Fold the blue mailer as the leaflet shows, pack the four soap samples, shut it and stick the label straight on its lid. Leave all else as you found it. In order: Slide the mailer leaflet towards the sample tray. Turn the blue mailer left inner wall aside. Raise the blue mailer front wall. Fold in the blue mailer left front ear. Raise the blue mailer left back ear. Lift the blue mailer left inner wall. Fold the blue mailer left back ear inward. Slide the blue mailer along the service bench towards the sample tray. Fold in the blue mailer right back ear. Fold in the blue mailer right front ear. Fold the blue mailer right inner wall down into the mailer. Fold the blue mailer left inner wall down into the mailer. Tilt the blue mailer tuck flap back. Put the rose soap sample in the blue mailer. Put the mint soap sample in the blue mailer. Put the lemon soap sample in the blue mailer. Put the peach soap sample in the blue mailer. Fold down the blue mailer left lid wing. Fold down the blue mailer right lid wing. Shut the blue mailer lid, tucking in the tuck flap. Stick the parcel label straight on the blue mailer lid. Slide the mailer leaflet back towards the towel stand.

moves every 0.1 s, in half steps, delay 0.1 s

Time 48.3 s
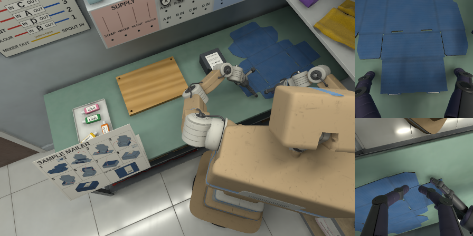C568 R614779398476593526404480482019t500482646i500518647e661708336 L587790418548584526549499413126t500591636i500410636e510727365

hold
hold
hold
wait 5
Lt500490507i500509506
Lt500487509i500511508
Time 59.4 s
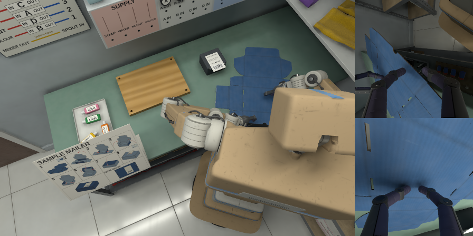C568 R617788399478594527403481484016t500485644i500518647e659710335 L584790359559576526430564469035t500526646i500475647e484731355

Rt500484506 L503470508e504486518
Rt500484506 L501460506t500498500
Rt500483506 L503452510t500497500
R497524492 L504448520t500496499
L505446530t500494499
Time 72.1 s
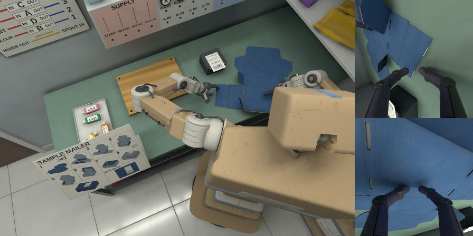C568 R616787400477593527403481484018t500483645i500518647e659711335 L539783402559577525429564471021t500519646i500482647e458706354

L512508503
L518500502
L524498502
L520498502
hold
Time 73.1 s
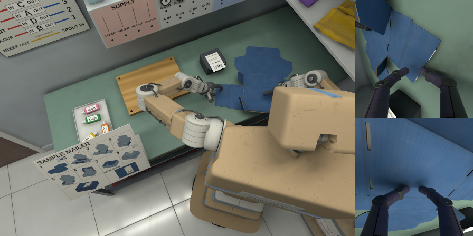C568 R616787400477594527403481484018t500483645i500518647e659711335 L544785403559577524429564471024t500521647i500482647e461708357

L514468497t500495500
L520462496t500494499
L526458495t500493498
L534458495
L540462494t500492498
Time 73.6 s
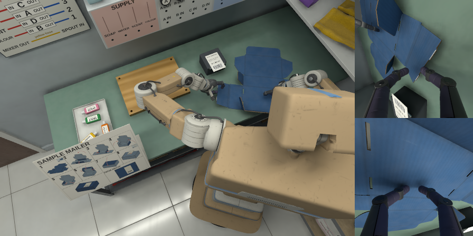C568 R616787400477594527403481484018t500483645i500518647e659711335 L546777403559577524428563471024t500522647i500482647e461705358

L544468494t500492498
L540478494t500494498
L526486495
L506494499t500498499
L472498505t500500501
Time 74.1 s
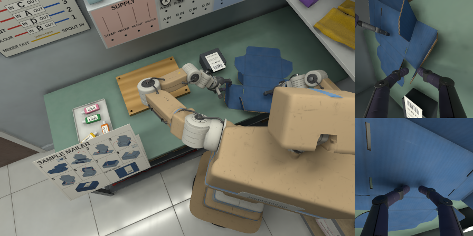C568 R616787400477593527403481484018t500483645i500518647e659711335 L554770402559577524429564471017t500515645i500482647e464705361

L441508508t500501501
L432536507t500502501
L444562506t500502500
L472568501t500503500e501518492
L502560498
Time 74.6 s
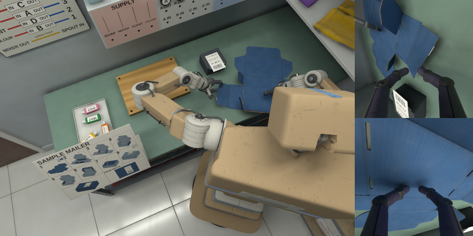C568 R616787400477593527403481484018t500483645i500518647e659711335 L542777404560577524429564471018t500516646i500482647e458704356

L540534494
L567510489
L573496489
L563490490
L547474491
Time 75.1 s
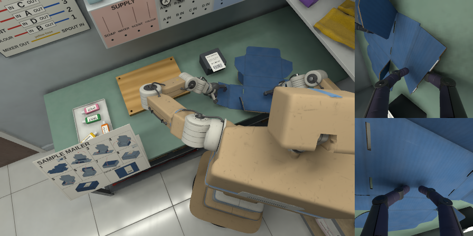C568 R616787400477593527403481484018t500483645i500518647e659711335 L549786403560577524429564471021t500518646i500482647e465711359

L537458492500500502500
L539448492497506508500
L546448493495512515500t500499500
L546456495494514517500t500498500
L538470494494514517500t500497500
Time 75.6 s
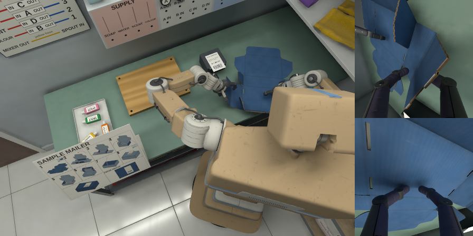C568 R616787400477594527403481484018t500483645i500518647e659711335 L562777401556580521425560473023t500521646i500482647e473709366

L532476495494512517500
L532478495494512517500t500497500
L532482495496514517500
L531486493496514519500
L531488493496514519500
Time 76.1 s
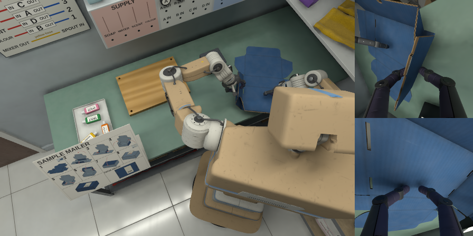C568 R616787400477593527403481484018t500483645i500518647e659711335 L570771400546588511414548480021t500519646i500482647e487704375

L533488493496512519500t500498499e573468525
L541490492496516522500t500499499e587456523
L549490489497520526500e613448521
L557494488497520526500e622448510
L549494489498514520500e600456500
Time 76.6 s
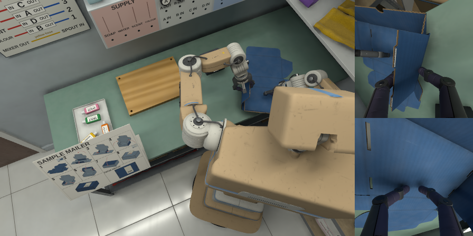C568 R616787400477594527403481484018t500483645i500518647e659711335 L579768398530595503405530492020t500517646i500482647e508694381

L504480498501504506500e516466502
L452464507503496492500t500499500e431470509
L429452515509500487500e398474506
L434446525515510486500e403472500
Rt500487504 L456454545525516487500e427484495
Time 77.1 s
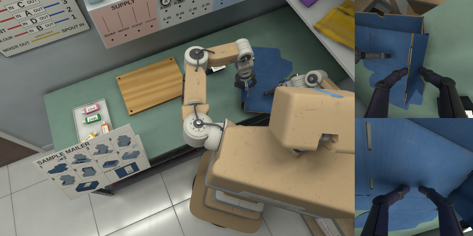C568 R616787400477593527403481484017t500483645i500518647e659711335 L576762399527596504404527497020t500518646i500482647e507685383

L478474563529516487500t500501500e449504493
L493504571521510492500
L499532572
L503546572
L503548566502500500500
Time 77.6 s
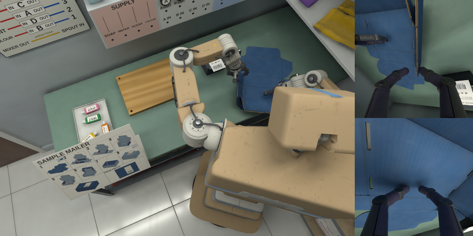C568 R616787400477593527403481484018t500483645i500518647e659711335 L570759415536592517407535512021t500519646i500482647e497685382

L500530542
hold
hold
hold
L502498498
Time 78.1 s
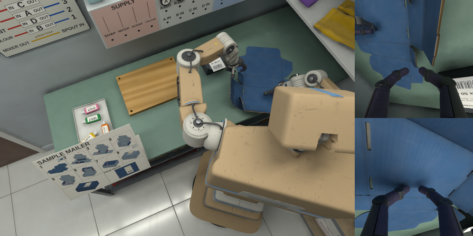C568 R616787400477593527403481484018t500483645i500518647e659711335 L570766425537591517407535512021t500519646i500482647e502688382

hold
R501520490 L504506500t500503500i500497500
R501528490 L510522503
R501532490 L515536505500498498500t500502500i500498500
L517538508
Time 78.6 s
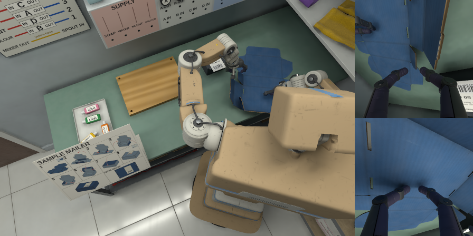C568 R616788400477593528403481484016t500485644i500518647e659711335 L572769425537591517407535512026t500521646i500479647e504690382

L515538509
Rt500483506 L517538508
L513530505
Rt500482507 L506514501
hold
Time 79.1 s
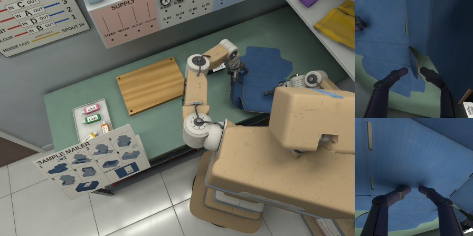C568 R617788400478593528403482484015t500486643i500518647e659711335 L575779428537591517407536511026t500522646i500479647e511695381

Rt500481507
hold
Rt500481507
Rt500480507 Lt500495500i500506500
hold
Lt500495500i500506500
Rt500480507 Lt500495500i500506500
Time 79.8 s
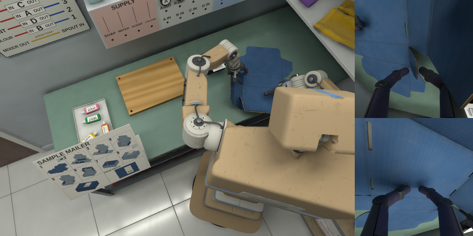C568 R616788400478593528403482484016t500485644i500518647e659711335 L575779428537591518407536511019t500518646i500483647e512696381

Rt500479507 Lt500495500i500506500
Lt500495500i500506500
Lt500495500i500506499
Rt500479506 Lt500495500i500506499
L504496500t500495500i500505500
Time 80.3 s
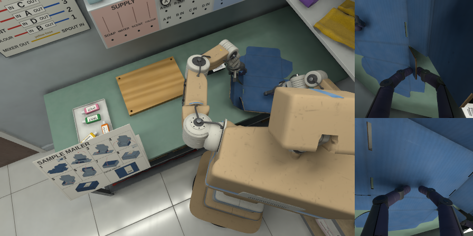C568 R616788400478593528403482484016t500485645i500518647e659711335 L575779428537591518407536511005t500511646i500490647e512696381

Rt500478506 L514490499502500502500t500489494i500518491
L528486495504500504500t500477486i500534477
L540486494504498504500t500469477i500544462
L542490494504498504500t500470479i500543464
L539492490506498503500i500544464
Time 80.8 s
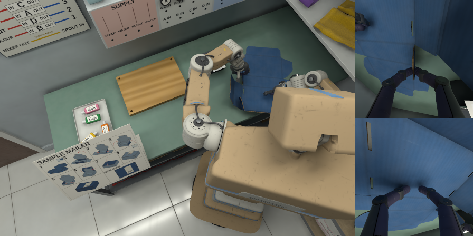C568 R616788400478593528403482484017t500484644i500518647e659711335 L580777427535591520407534512000t500507645i500494646e516695381

L533494487t500472481i500544463
L522488482502498500500i500545462
L510482479500498500500
L503482474500496500500
L501486470t500473483i500546461
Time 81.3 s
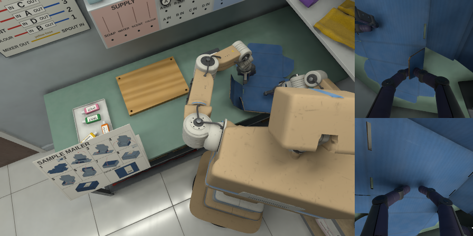C568 R616788400478594528403482484017t500484644i500518647e659711335 L586776424532592523405531511000t500505644i500493647e520695380

L501492466498496498500
L500496462496496500500e486498501
L500500458496496500500e488498501
L498504458496496500500i500546459
L498506458496496500500
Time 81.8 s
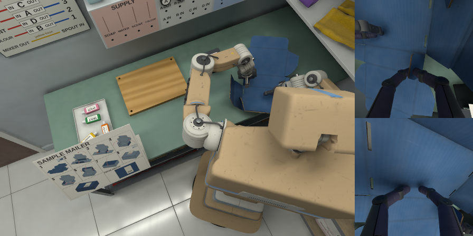C568 R616788400478594528403482484016t500484644i500518647e659711335 L586774418531592525405530507000t500505643i500493647e516694381

L496510458496496502500t500475484i500546460
L496512458496496502500
L496512462
L497510474t500476485
L499506486496500500500
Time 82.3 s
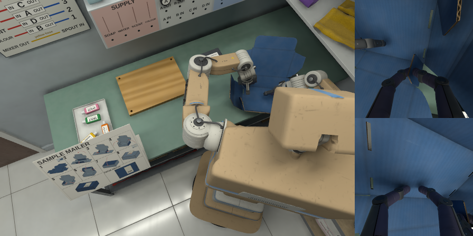C568 R616788400478593528403482484016t500484644i500518647e659711335 L585775409529592526404529503000t500504643i500492647e514696381

Rt500478506
hold
L499504490t500477486i500547459
L499504486496500500500
L498506480496498500500
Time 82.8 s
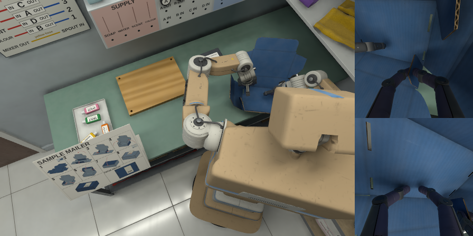C568 R616788400478593528403482484017t500484644i500518647e659711335 L585776408529592526404529502000t500504643i500492647e513696381

L499510474496496502500
L499516470
R499530490t500478507 L499520470496498500500i500547457
L497524472496498500500
L498522480
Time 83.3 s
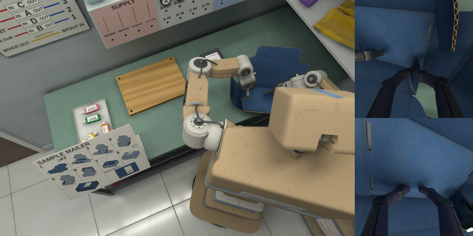C568 R616788400478594528403482484017t500484644i500518647e659711335 L584779403528592526404529499000t500504643i500493647e514698380

L499520488
Rt500478506 L499520492
L498520496t500477487
L498516498
hold
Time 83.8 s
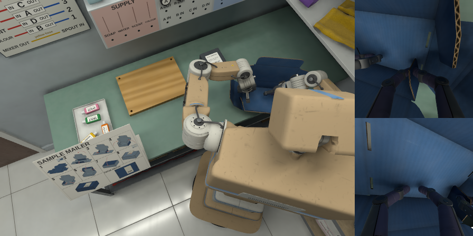C568 R616787400478593528403482484017t500484645i500518647e659710335 L584782402528592526404529499000t500504643i500492647e514701379

hold
R499520490 L498510500
R499510490t500479506 L498506500
R503510492 Lt500478488i500547456
R505512493t500482504
Rt500484503
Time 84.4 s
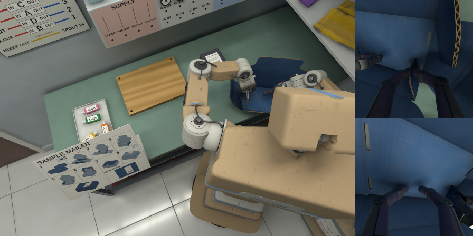C568 R615787399477593527403481484021t500480647i500518647e659710336 L584782402528593526404529499000t500504643i500493647e514701379

Rt500485503
Rt500486503
Rt500487503 B495506500
B487516500
R499512490t500488503 B479527500
Lt500478488i500548455 B472535500
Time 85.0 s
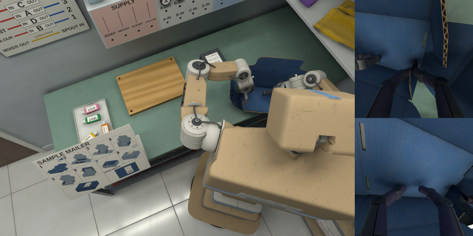C568 R612786398477593528403481484027t500474648i500518647e656710334 L581782400527593526404529499000t500504643i500492647e510701378

Rt500499501 B467540500
Rt500503500 B466542500
Rt500506500 L496506498 B469539500
Rt500508500 B473534500
Rt500509499 B481524500
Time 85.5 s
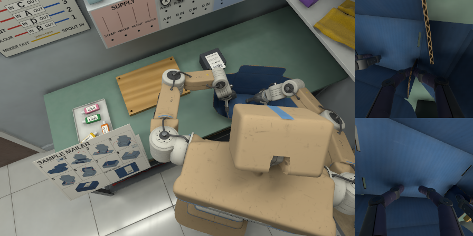C568 R588786388479594528403483484030t500471648i500518647e633710324 L556782390528593526404529499000t500505644i500493647e487701368

Rt500510499 B490512500
Rt500510499 Lt500478488i500548454
Rt500508499
Rt500506499
hold
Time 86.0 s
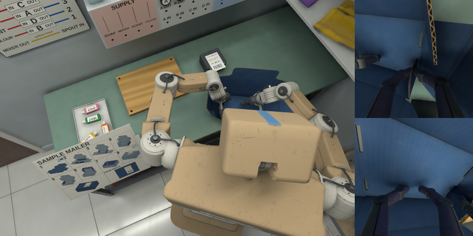C568 R583787385478594527403482484018t500483646i500518647e625710321 L551782388527593525404529499000t500505644i500493647e480701365

hold
Rt500499501
Rt500498501
Rt500497501
Rt500496501 Li500548453
Rt500496502
R500500498500500500500t500496502 L500498498500500500500
R500506498t500495502
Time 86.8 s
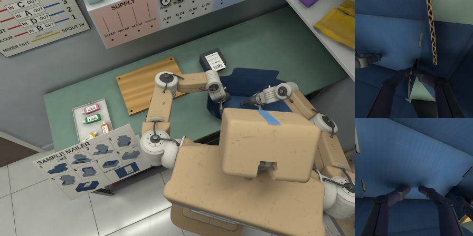C568 R583787385477594527403481484016t500485645i500518647e626711321 L551782388528593526404529499000t500505644i500493647e480701365

R500512498t500494502 L504498498
L514500499498498502500
Rt500492503 L520502498
Rt500491504 L514508499498498500500
Rt500490504 L506514497
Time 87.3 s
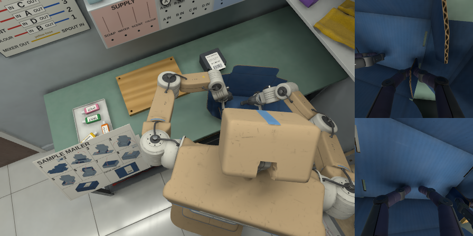C568 R583788385478594527403481484015t500486644i500518647e625711321 L553781388527593526404528498000t500505644i500493647e483700365

L498518498t500479489i500548452
Rt500489504 L496518498
L496518498
Rt500489504 Lt500473481i500545463
Rt500489504
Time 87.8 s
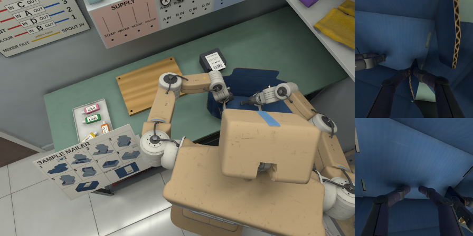C568 R583787385478594527403481484016t500484645i500518647e625710321 L554782388527592526404529498000t500504644i500493647e484701364

Rt500488504
R500506496t500478503i500509500 L498516498
R500488498500500500500t500472502i500513500 L500520498
R515468490502492500500t500471501 L500522498
R547452471508468499500t500479500
